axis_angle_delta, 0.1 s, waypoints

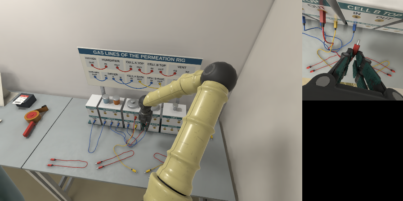R 660 -407 1050, 0 0 -100, -58 -82 0, 13. Camera -8 -194 1945, 69 -25 -68, -32 -95 3

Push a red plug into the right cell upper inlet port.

position: 2.2 -0.5 -1.0; rotation: 0.01 0.01 1.00 7.4; gripper: 0.8
